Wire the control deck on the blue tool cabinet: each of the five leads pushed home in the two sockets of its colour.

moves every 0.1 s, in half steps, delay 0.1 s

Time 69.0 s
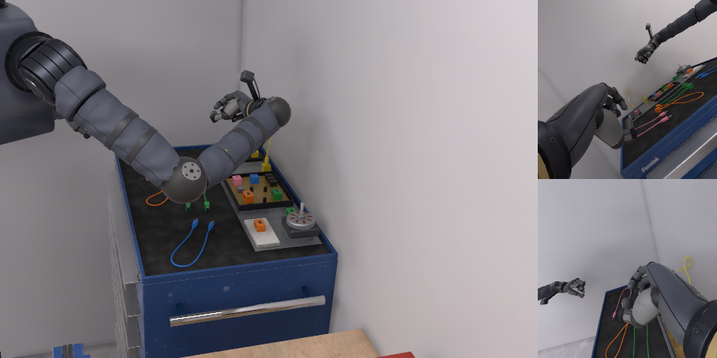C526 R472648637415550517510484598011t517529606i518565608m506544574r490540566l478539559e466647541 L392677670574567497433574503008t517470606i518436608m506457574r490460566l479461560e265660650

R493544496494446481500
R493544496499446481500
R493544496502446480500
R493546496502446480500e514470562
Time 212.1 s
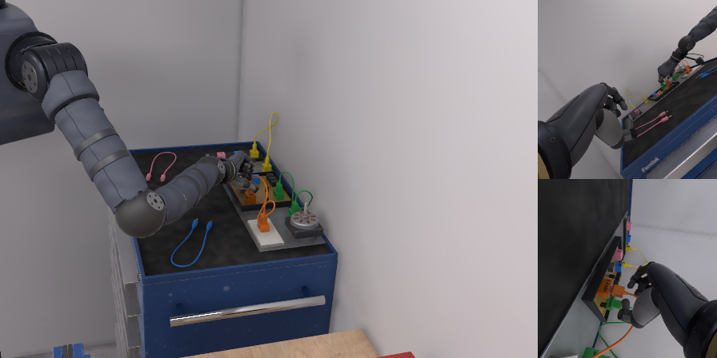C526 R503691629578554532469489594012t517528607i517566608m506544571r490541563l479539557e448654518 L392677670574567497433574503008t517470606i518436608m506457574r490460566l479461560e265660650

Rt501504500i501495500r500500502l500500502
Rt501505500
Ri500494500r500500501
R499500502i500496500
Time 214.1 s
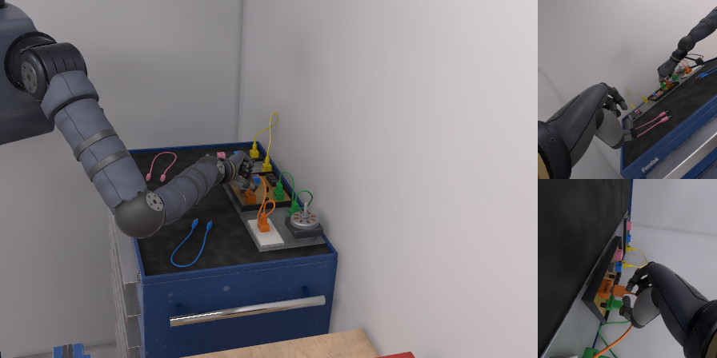C526 R502691630578554532469489594002t517533607i519556608m506544565r490542558l478541553e447654518 L392677670574567497433574503008t517470606i518436608m506457574r490460566l479461560e265660650

Ri500497499m500499504r500499503l501499503
R500506500
R500510500502500501500i500498499m500500503r500500502
R501512498505500503500r500500502l500500502
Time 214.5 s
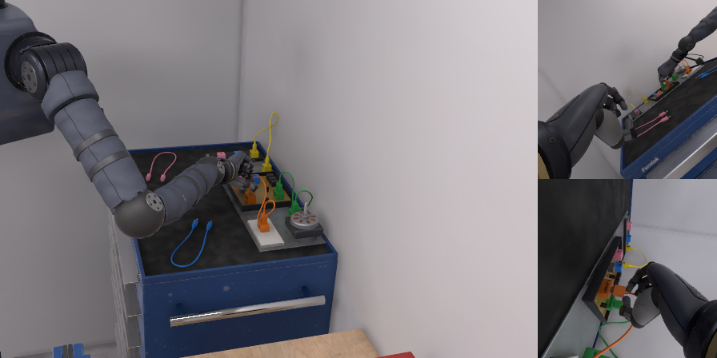C526 R502691630578554532469488594002t517533607i518556608m506543569r490541562l479540556e447654518 L392677670574567497433574503008t517470606i518436608m506457574r490460566l479461560e265660650

R500516496505500503500m500500502
R500518496505500503500
hold
R502518496t501501499r500500501
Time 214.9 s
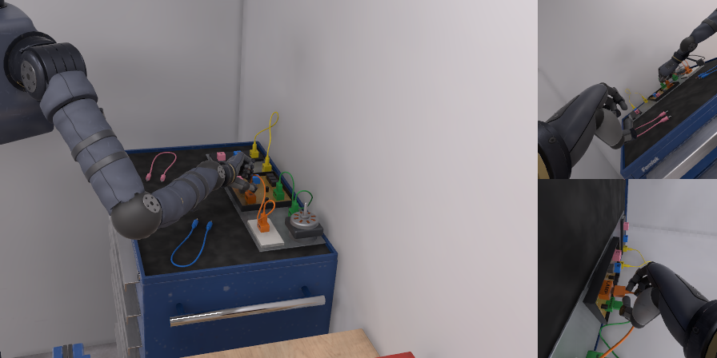C526 R502692630577553535469483593002t517533607i518557608m507543571r490541563l479540558e446655517 L391677670574567497433574503008t517470606i518436608m506457574r490460566l479461560e265660650

Rm500500501
hold
hold
R500520496
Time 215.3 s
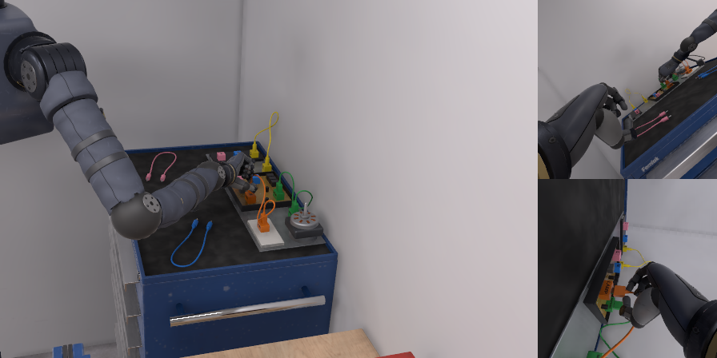C526 R502692630577553536469483593002t517533607i518557608m507543572r490541564l479540558e446655517 L392677670574567497433574503008t517470606i518436608m506457574r490460566l479461560e265660650

R501524494
R501526494t501502499
R502528492i501495499m500501499r500500499
Rt501503499m500501498r500500498l500500499
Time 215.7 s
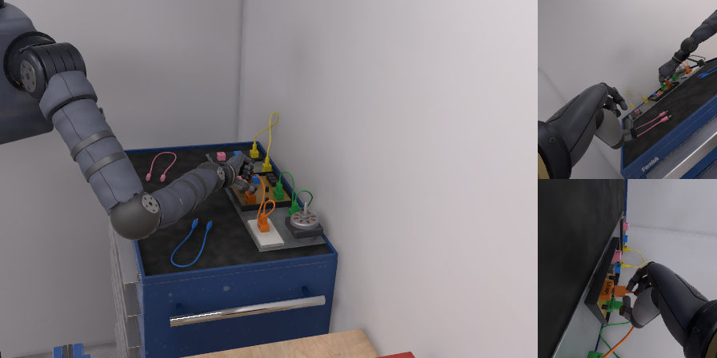C526 R502692630577553536468483593002t517534606i518558608m507543572r490541564l479540558e446655517 L391677670574567497433574503008t517470606i518436608m506457574r490460566l479461560e265660650

Rt500504498i501493498m500500497r499500497l500500498
Rm500500497l500500498
Rm500500497r500500497l501501498
Rm500500497l501501498
Rr500501498l500501498
hold
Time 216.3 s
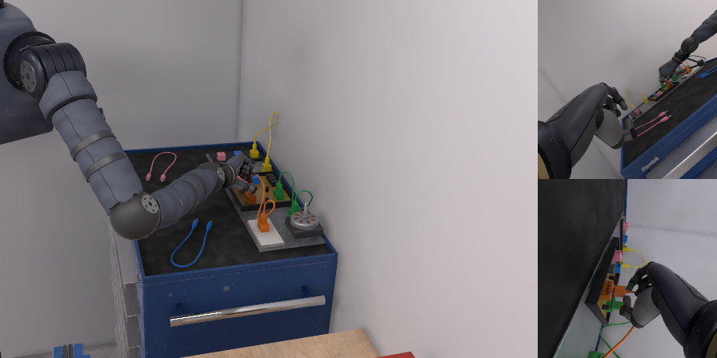C526 R502692630577553536468482593002t517534606i518559608m507544567r490541560l479541554e446655517 L391677670574567497433574503008t517470606i518436608m506457574r490460566l479461560e265660650

hold
R503526490
R504528488
R505530487499502502500
R505534487
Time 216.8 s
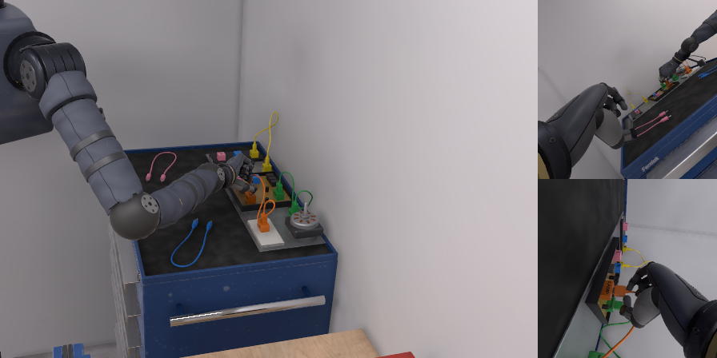C526 R502692629577552536468482593002t517535606i518559608m507544566r490542559l478541553e446655517 L391677670574567497433574503008t517470606i518436608m506457574r490460566l479461560e265660650

R504534488
R503534490496500503500t501503499m500501499r500501499l501500499
hold
Ri501491497m500501499r500501499l500500499
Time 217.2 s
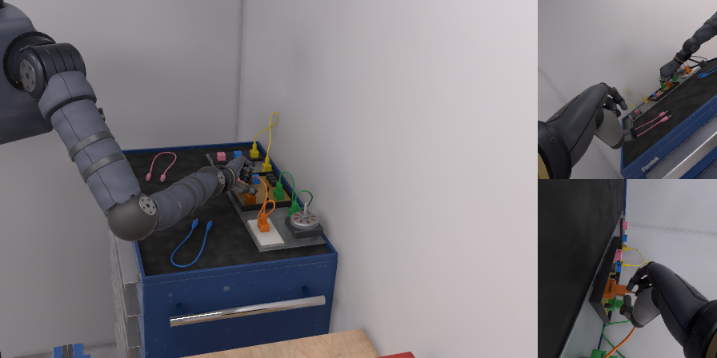C526 R503693629577552537469480593002t517535606i518559609m507544566r490542558l479541553e445655517 L391677670574567497433574503008t517470606i518436608m506457574r490460566l479461560e265660650

Rm500500499r500500499
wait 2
R503520495t501502499i501493497m500500501
R502512496t501497500i501499498m500499504r500500502l500500502
R501506498t500493501i499506499m500500506r500498507l501498506
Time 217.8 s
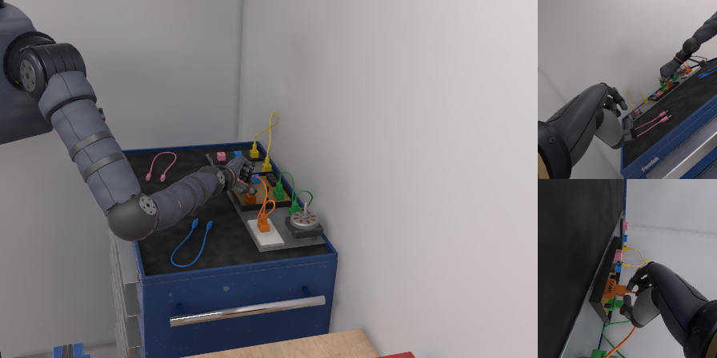C526 R502693628577552537469481593002t517535606i518559609m507544565r490542557l478541552e445655517 L391677670574567497433574503008t517470606i518436608m506457574r490460566l479461560e265660650

R500502500t500491502i499508499m500500506r500499505l500499504
R500498500t500494501i499508500m500500506
Rt500497500i499506500r500500502l500500502
Ri500502500
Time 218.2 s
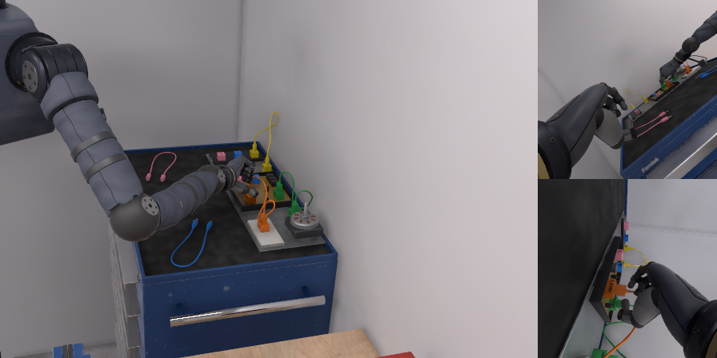C526 R502693628577553536469482593014t517527607i517568608m507544573r490541563l478540557e445655517 L392677670574567497433574504008t517470606i518436608m506457574r490460566l479461560e265660650

Ri500499500r500500502
Rr500500502l501500501
Rr500499501
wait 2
R483486493t500502499i500498499
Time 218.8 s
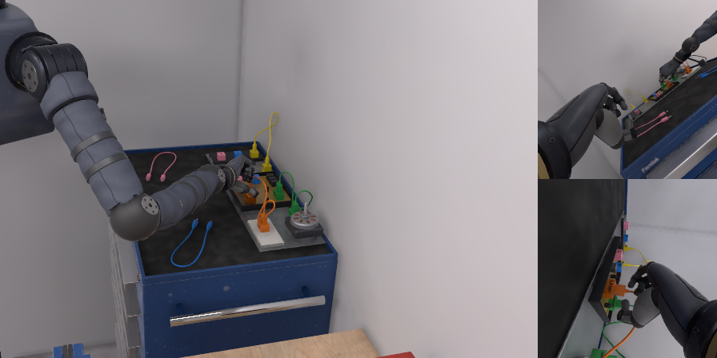C526 R503693628577553536469482593015t517526607i517568607m507544574r490540566l479539559e445655517 L392677670574567497433574503008t517470606i518436608m506457574r490460566l479461560e265660650

R469472486499502502500t500508497i501493497m500500498r500500498l500500499
R468466480497508505500t500503499i500497499m499500500r500501500l500499500
R472466480496516512500t501508498i501493498m500500498r500501498l500500498
R478472481494526519500t500497502i499503502m500500501r500500501l500500501
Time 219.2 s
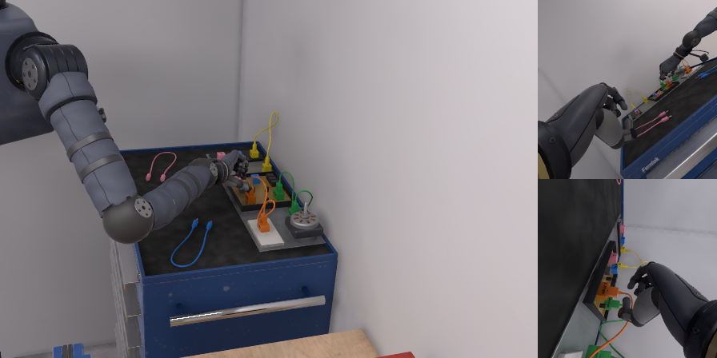C526 R498688626577555533472482594007t517531605i518563606m506544573r490540565l479539559e442655513 L392677670574567497433574503008t517470606i518436608m506457574r490460566l479461560e265660650

R484476482493534526500
R485478481495540529500i499504502
R483478477498542533500
R482482470499544536500
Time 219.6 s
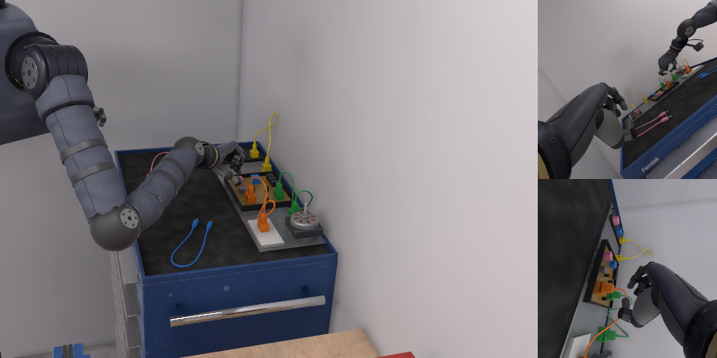C526 R493683621571570513499483599011t517529607i517565608m506544574r490540566l479539560e435661516 L392677670574567497433574503008t517470606i518436608m506457574r490460566l479461560e265660650

R481486467501546537500
R482490465504546534500
R483494464509546534500
R485500465511546533500
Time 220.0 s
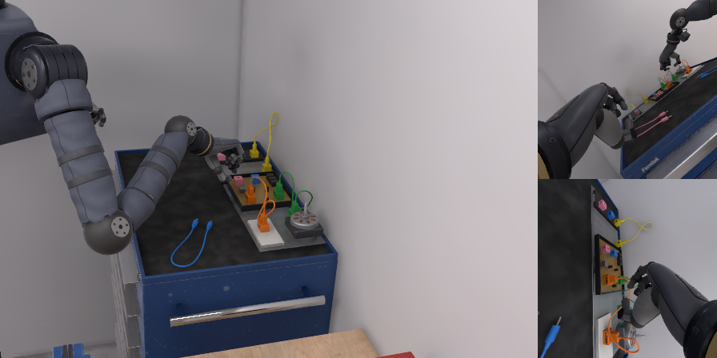C526 R488680613550586493536486592011t517528607i517566608m506544574r490540566l479539560e430669524 L392677670574567497433574503008t517470606i518436608m506457574r490460566l479461560e265660650

R487502466514546533500
R490504465518546530500
R490506465521546529500
R492510464522546526500
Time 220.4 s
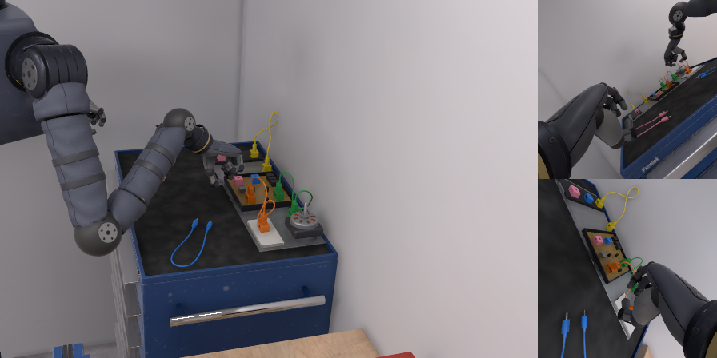C526 R485681605524597491569490572011t517528607i517566608m506544574r490540566l479539560e423674530 L392677670574567497433574503008t517470606i518436608m506457574r490460566l479461560e265660650

R496512466526546523500
R499514468527546521500
R501518469529544518500
R497520469531544514500e443502496
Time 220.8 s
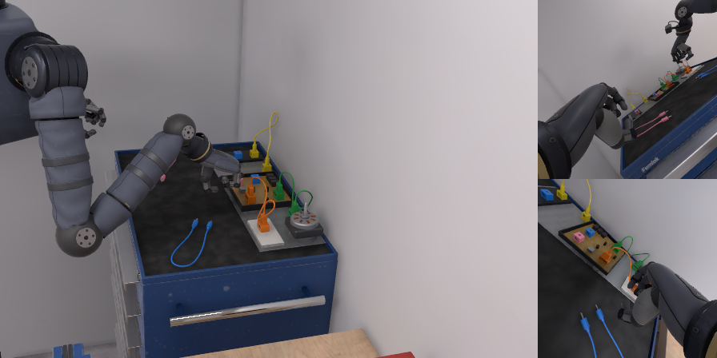C526 R483683598504600506591494542011t517528607i517566608m506544574r490540566l479539560e412678534 L392677670574567497433574503008t517470606i518436608m506457574r490460566l479461560e265660650

R490522467532546513500e442494473
R483524468534544509500e433488464
R478526470533542506500e425484462
R473524474529538502500e427478463
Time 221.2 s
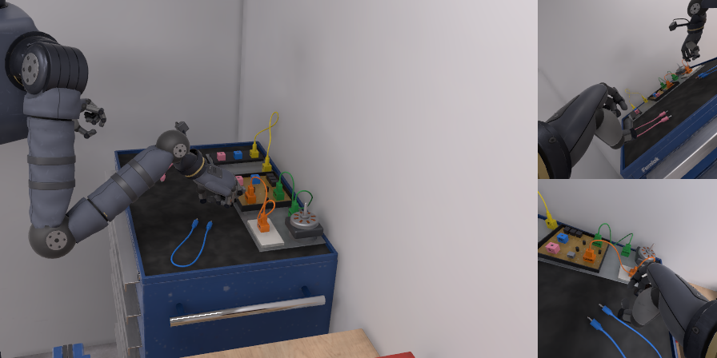C526 R481688592500595531600498508011t517528607i517566608m506544574r490540566l479539560e398677530 L392677670574567497433574503008t517470606i518436608m506457574r490460566l479461560e266660650

R475524479523532499500e433476464
R477524488516520500500e455476466
R480522491507508499500e475478466
R488516493503504499500e491482470
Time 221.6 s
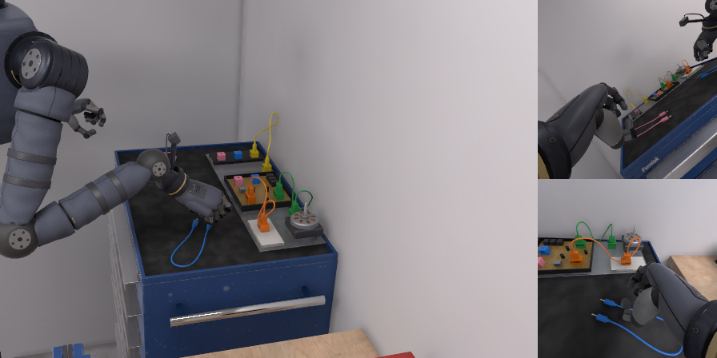C526 R475693588508588547599499484011t517528607i517566608m506544574r490540566l479539560e384672522 L392677670574567497433574503008t517470606i518436608m506457574r490460566l479461560e266660650

R493510496e500488479
Re507492483
R498502499
hold
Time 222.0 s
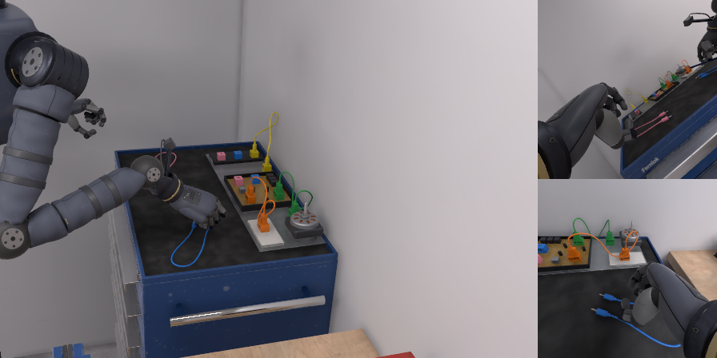C526 R474696587509587548598499482011t517528607i517566608m506544574r490540566l479539560e383669517 L392677670574567497433574503008t517470606i518436608m506457574r490460566l479461560e265660650

Re506496494
hold
hold
hold
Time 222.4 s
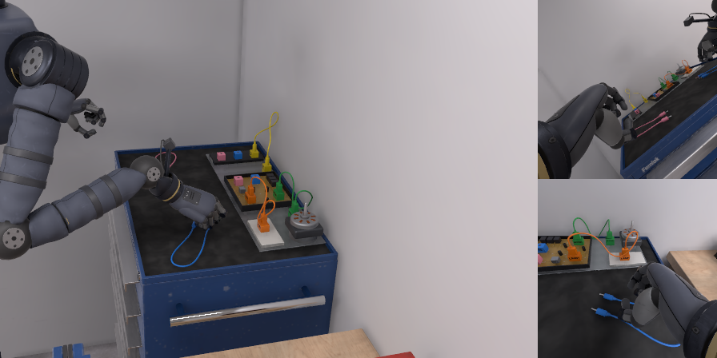C526 R473696586509587548598499482011t517528607i517566608m506544574r490540566l479539560e384668515 L392677670574567497433574503008t517470606i518436608m506457574r490460566l479461560e266660650

hold
R502518505500498500500
R504538509e509500496
R503546515500496500500e513500498
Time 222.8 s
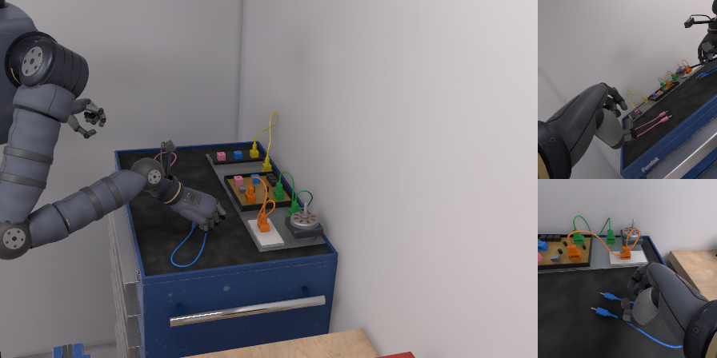C526 R474699587509587548599499483011t517528607i517566608m506544574r490540566l479539560e384669516 L392677670574567497433574503008t517470606i518436608m506457574r490460566l479461560e266660650

R505546521e517504502
R506536526500498500500
R506522531
R504510527
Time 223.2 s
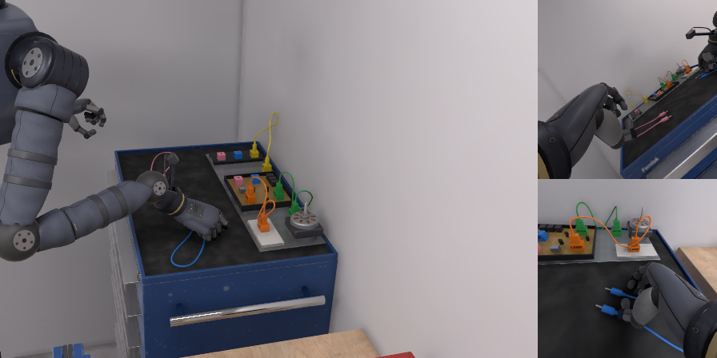C526 R475707592508587548599499485011t517528607i517566608m506544574r490540566l479539560e387670516 L392677670574567497433574503008t517470606i518436608m506457574r490460566l479461560e265660650

R503504520
R501502512
hold
R501500503
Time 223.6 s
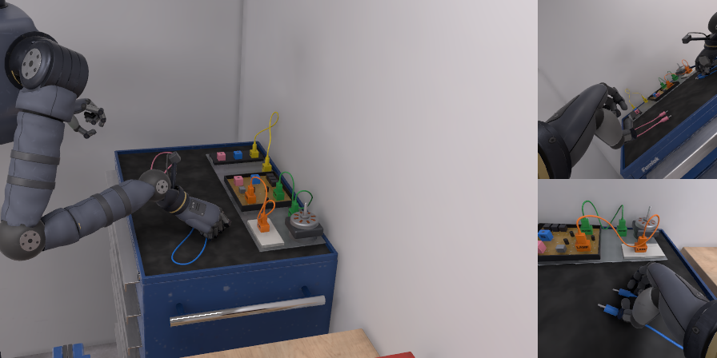C526 R475708596508588548599500485011t517528607i517566608m506544574r490540566l479539560e388672521 L392677670574567497433574503008t517470606i518436608m506457574r490460566l479461560e265660650

hold
hold
Rt500500499
hold
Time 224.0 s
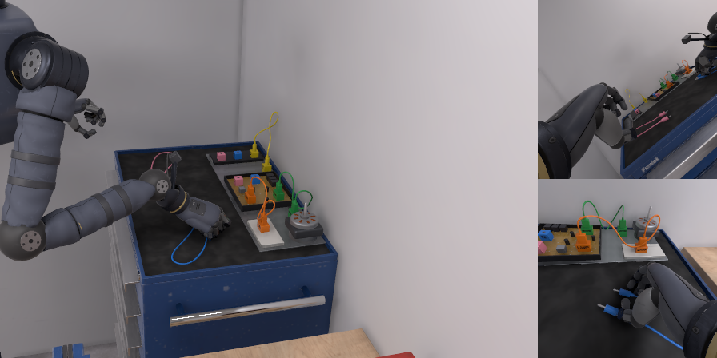C526 R475708596508587548599500485011t517528607i517566608m506544574r490540566l479539560e389672521 L392677670574567497433574503008t517470606i518436608m506457574r490460566l479461560e265660650

hold
Rt500504500i500495500
Rt500504501
Ri500495500
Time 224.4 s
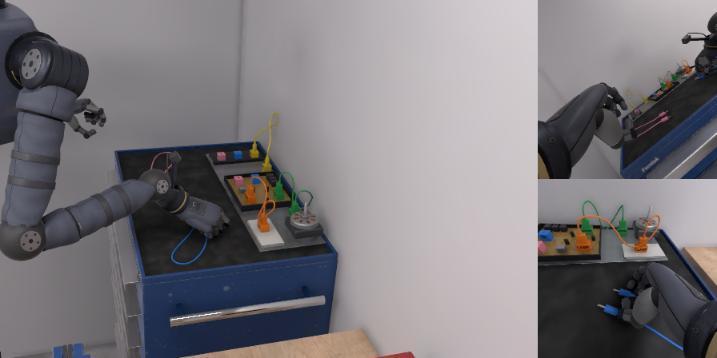C526 R475708596508587548599500485009t517530606i518563608m506544574r490540566l479539560e389672521 L392677670574567497433574503008t517470606i518436608m506457574r490460566l479461560e265660650

Rt500503500i501495500
Ri501495500
Rt500503500i501495500
Rt500503500i500495500
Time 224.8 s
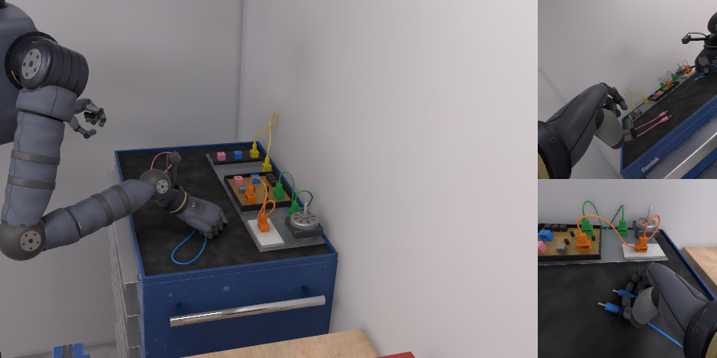C526 R475708596508587548599500485002t518533606i519557608m506544574r490540566l479539560e388672521 L392677670574567497433574503008t517470606i518436608m506457574r490460566l479461560e265660650

Rt500502498i500497498
Rt501508495i502491494m500500498r500500498l500500498
R500502500t502515492i503486491m500500497r500500497l501500497
Rt502516492i503485491m500500497
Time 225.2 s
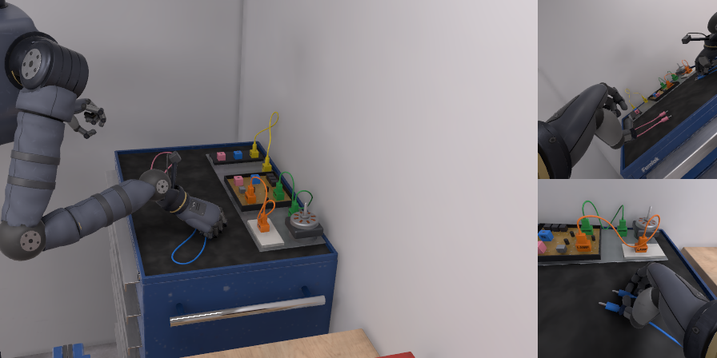C526 R475708596508588548599500485001t518534606i519556608m506544573r490540565l478539559e388672521 L392677670574567497433574503008t517470606i518436608m506457574r490460566l479461560e265660650

Rt501514493i502486492m500500497r500500497l501501497
Rt501510495i502490494m500500497r500500497
Rt500508496i501492495m500500497r500500497l500500498
Rm500500497r500500497l500500498
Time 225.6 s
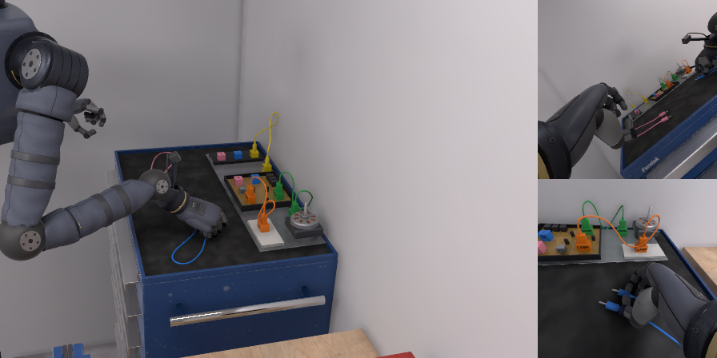C526 R475708596508587548599499485000t518535606i520555609m507544569r490540561l479540555e388672521 L392677670574567497433574503008t517470606i518436608m506457574r490460566l479461560e265660650

Rm500500497l500500498
Rm500500497r500501497l500501498
R499492502t501510495i502489494m500500497l500501498
R500476504t501511494m500501498
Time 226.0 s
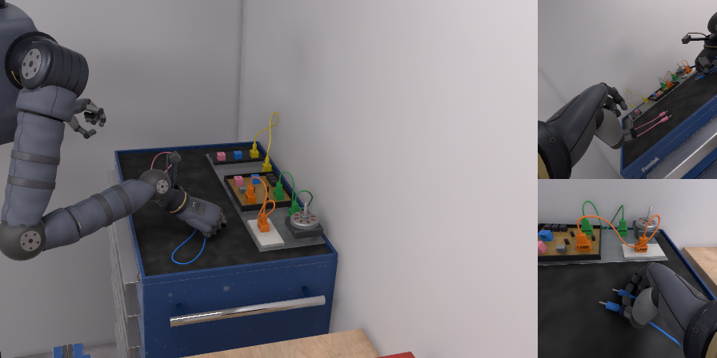C526 R475708596508588548599500485000t518535606i519555608m507544565r491541558l479540553e388672521 L392677670574567497433574503008t517470606i518436608m506457574r490460566l479461560e265660650

R500464509493494501500i502489493m500501498r499501499l500501499
R499462515481484501500
R498466529473474504500
R500468538467470502500t502513493i501487492r500502499
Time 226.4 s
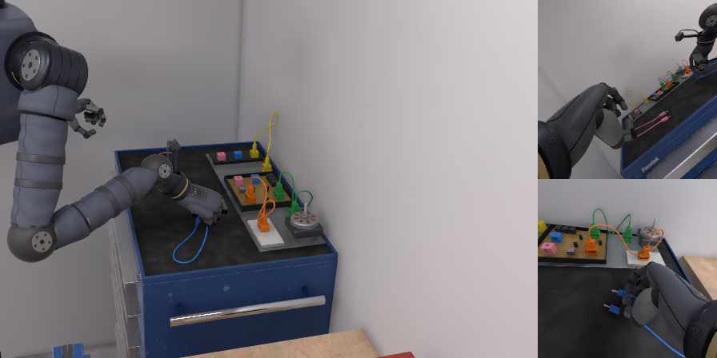C526 R475701599504592540600499493001t517534607i520555609m507545563r490542556l478542551e394673521 L392677670574567497433574503008t517470606i518436608m506457574r490460566l479461560e265660650

R502470547462468498500t502515491i501485490
R503472554460464494500t502517490i503484489
R503474558458462493500t502519488i504482487e603500553
R504476559459464492500t502521487i504480485e596494561
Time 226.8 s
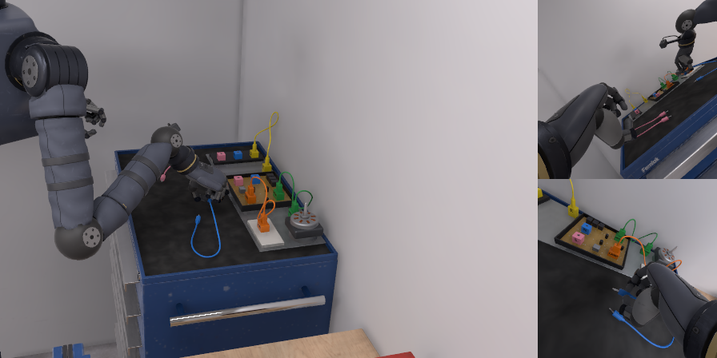C526 R475695609499599512598498520000t518535606i519555609m507545563r490543556l478542551e414675528 L392677670574567497433574503008t517470606i518436608m506457574r490460566l479461560e265660650

R509478559461464488500t503523485i505479483
R513480559463462484500t503521487i505480485
R514482558465462481500t502517490i504483488m500501499l500501499
R516484559466464479500t501512493i503487492r500501499
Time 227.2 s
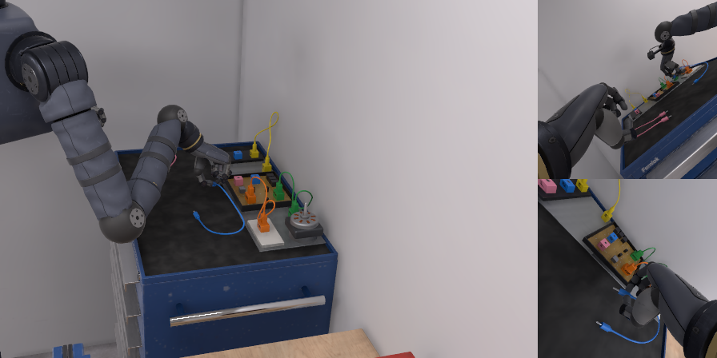C526 R477690621511598483588498547000t518535606i519555609m507545562r490543556l478542551e433673542 L392677670574567497433574503008t517470606i518436608m506457574r490460566l479461560e266660650

R519484558467464477500t501511494i503489493
R521484557469464474500
R525486555471464470500t501513493i503487491m500500501r500499500l500499500
R529488552473462470500t501516491i503484489
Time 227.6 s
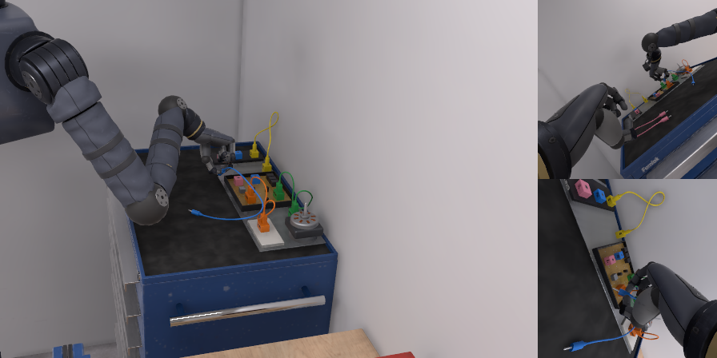C526 R483686633537586465572498570000t517535607i518555609m507546562r490544555l478543550e444669555 L392677670574567497433574503008t517470606i518436608m506457574r490460566l479461560e266660650

R532488549476462469500t501518489i504483487
R535490549478462465500t502520488i504481486
R537492545481464464500t502521486i504479484
R536496542485464465500t503522485i505478483
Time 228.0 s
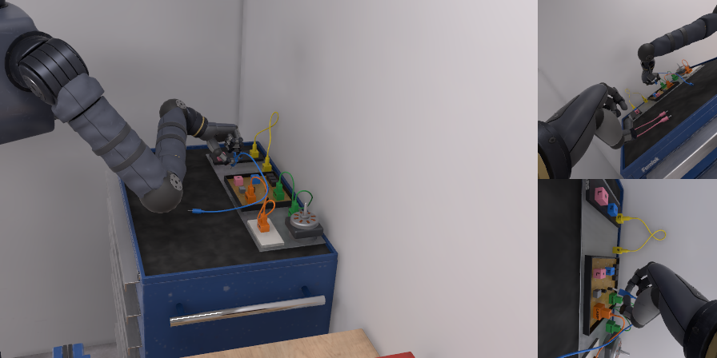C526 R491683644567566465548498588000t517535607i519555609m507546563r490543555l478542550e451664560 L392677670574567497433574503008t517470606i518436608m506457574r490460566l479461560e266660650

R536498538489466467500
R534502530491470470500
R534510525495476477500
R533522523497486485500
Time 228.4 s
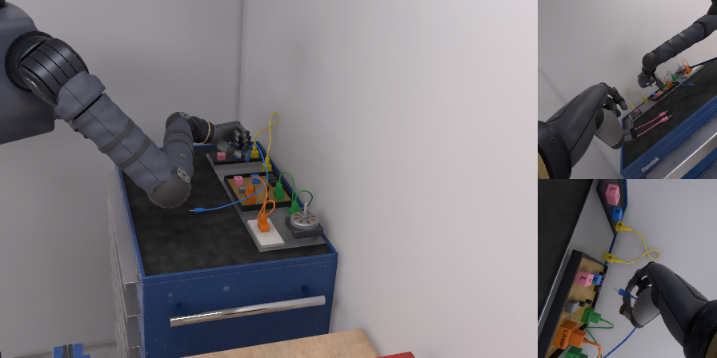C526 R500682652587544479525497597000t517535607i519555609m507546563r490543555l478542550e455661560 L392677670574567497433574503008t517470606i518436608m506457574r490460566l479461560e266660650

R527528517499492493500t501519488i504481485e505496507
R513528509t500514491i503485489m500500499r499501499l500501499e502498505
R505520503t500510494i503488492e498502504
R500514500500500500500i502488492r500501500l501500500
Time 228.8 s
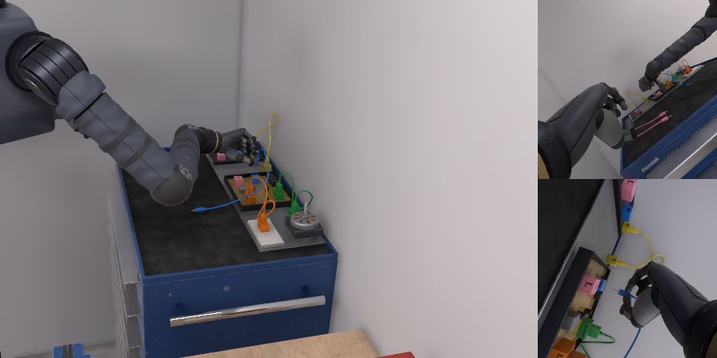C526 R505688656590539483520497598000t517535607i519555609m507546562r490543555l477542550e456660561 L392677670574567497433574503008t517470606i518436608m506457574r490460566l479461560e266660650

Rr500500501
R500502500
hold
hold
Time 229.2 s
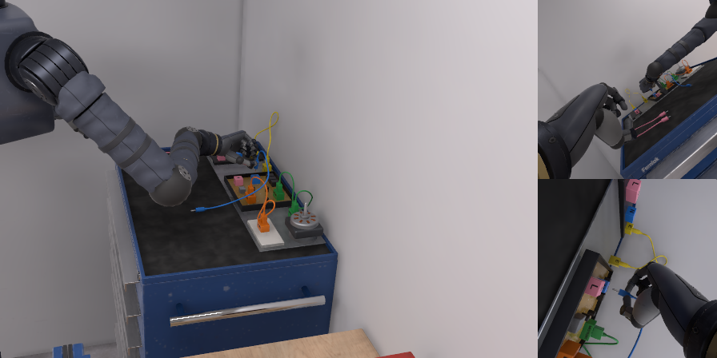C526 R505689656590539483520497598001t517535606i519555609m507546562r490543555l478542550e456660561 L392677670574567497433574503008t517470606i518436608m506457574r490460566l479461560e266660650

R500500500
hold
hold
hold
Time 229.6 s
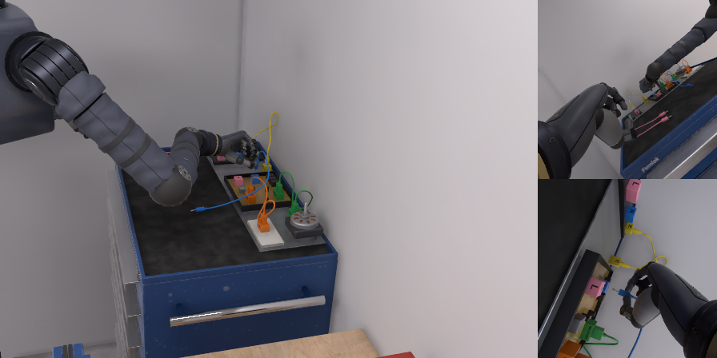C526 R505689656590539483520497598001t517535606i519555609m507546562r490543555l478542550e456660561 L392677670574567497433574503008t517470606i518436608m506457574r490460566l479461560e266660650

hold
hold
hold
hold
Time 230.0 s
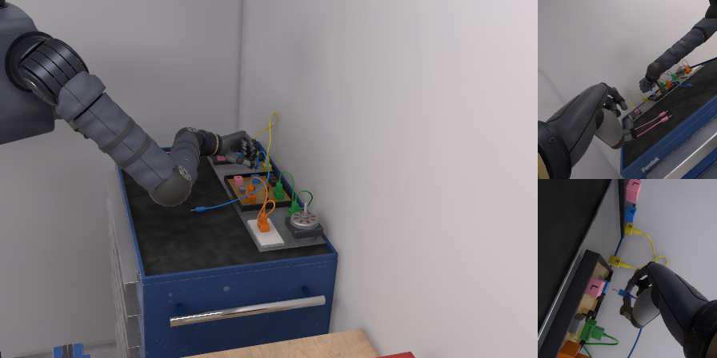C526 R505689656590539483520497598001t517535606i519555609m507546562r490543555l478542550e456660561 L392677670574567497433574503008t517470606i518436608m506457574r490460566l479461560e266660650

hold
hold
hold
hold
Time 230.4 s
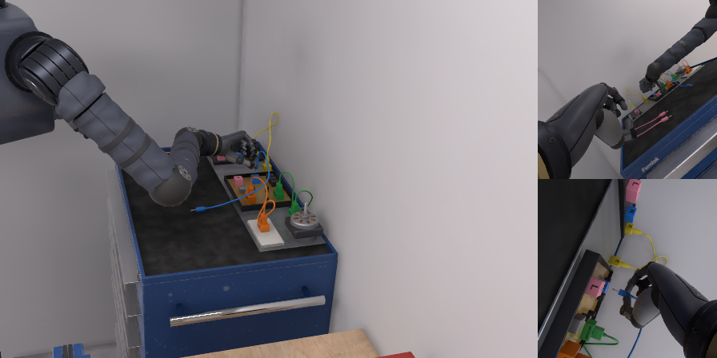C526 R505689656590539483520497598001t517535606i519555609m507546562r490543555l478542550e456660561 L392677670574567497433574503008t517470606i518436608m506457574r490460566l479461560e266660650

hold
hold
hold
hold
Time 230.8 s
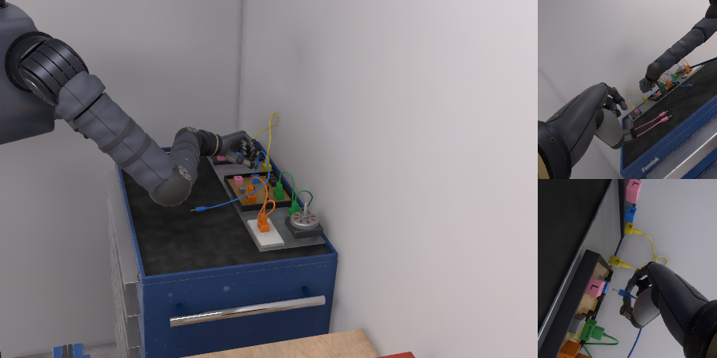C526 R505689656590539483520497598001t517535606i519555609m507546562r490543555l478542550e456660561 L392677670574567497433574503008t517470606i518436608m506457574r490460566l479461560e266660650

R503506499505500498500
R505514498508500498500
R504514497505500498500
R501508498
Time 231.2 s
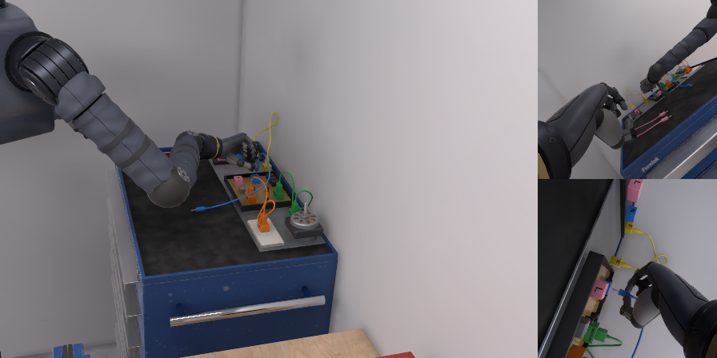C526 R506691656591539484520493598001t517535606i519555609m507546562r490543555l478542550e455661561 L392677670574567497433574503008t517470606i518436608m506457574r490460566l479461560e266660650

R500506500
R500508500t499511495m500499501l500500501
hold
R500504500
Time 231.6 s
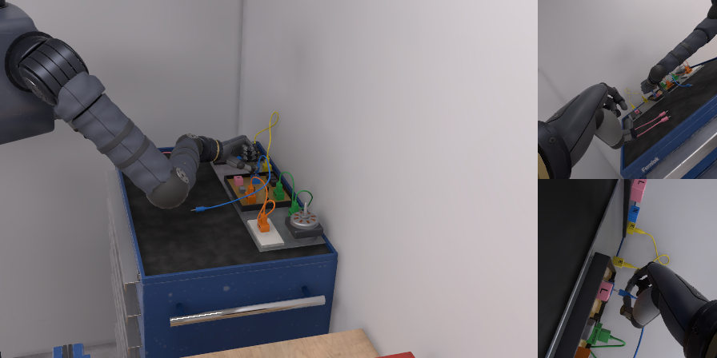C526 R506692656591539484520493598000t516535606i519555609m507545562r490544556l478542551e454661561 L392677670574567497433574503008t517470606i518436608m506457574r490460566l479461560e266660650

hold
hold
hold
R498502499
R496502500t501511494i502487491
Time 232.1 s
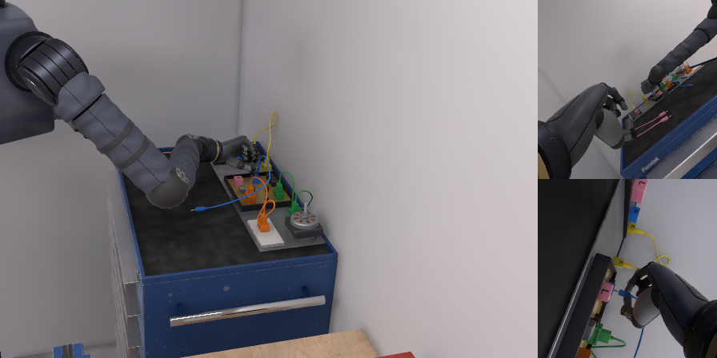C526 R506693656591539484520493598000t515535606i519555609m507545563r490544556l478542551e454661561 L392677670574567497433574503008t517470606i518436608m506457574r490460566l479461560e266660650

R496500500t501513493i502486490
R496502500501500498500t502514492i503485489
R496504500t502515491i503484488
R496504500t502517490i503483487
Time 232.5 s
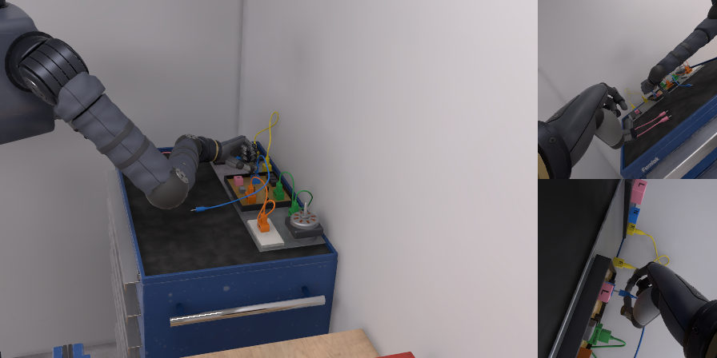C526 R505693656591538484520492598000t515535606i519555609m507545563r490544556l478542551e454662561 L392677670574567497433574503008t517470606i518436608m506457574r490460566l479461560e266660650

R498506499i504482486
hold
hold
R498506499
